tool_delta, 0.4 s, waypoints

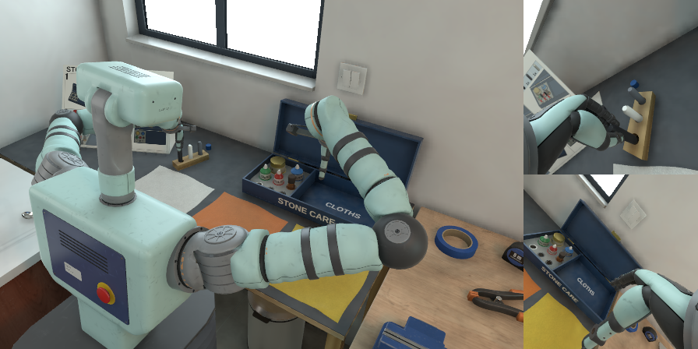R 184 562 843, 0 100 0, 54 0 84, 81, tips 13 -10 103, 18 89 104, 3 90 105. L -264 768 1251, 0 100 0, 4 0 -100, 8, tips 12 -28 105, 18 -49 106, 3 -48 105. Base. Camera 849, 2 57 82, 100 -3 0

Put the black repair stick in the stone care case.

R500500500 L501500471500500500492t502484495i499510496m501504498
